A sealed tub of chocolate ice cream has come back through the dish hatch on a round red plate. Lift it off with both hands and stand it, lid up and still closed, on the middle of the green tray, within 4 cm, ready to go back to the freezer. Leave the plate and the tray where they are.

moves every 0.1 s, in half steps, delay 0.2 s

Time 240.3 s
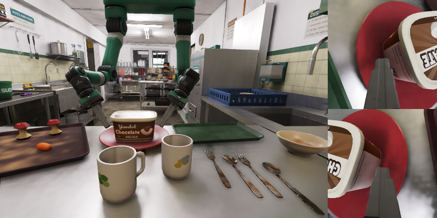C513 R447554398558575469419550471000e421503476 L495554401449576459414452517000e527507487

R520502503 L481502500
hold
L489500501
hold
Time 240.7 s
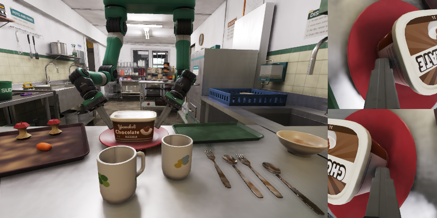C513 R450555398558576470419551471000e422503476 L492554401449576459414452517000e526507486

L491500501501502503500
hold
hold
R510494501 L492494499
R510486501 L491486501
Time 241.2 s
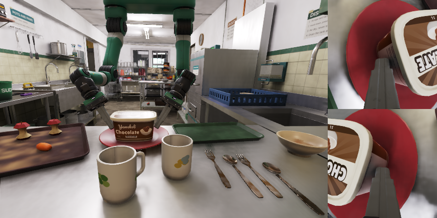C513 R450554398558576470419551471000e422503476 L492554401449576460414451517000e526507486

R510474501 L490472499
R510464501 L490462499
R510458501 L490456499
R510456501 L492456499
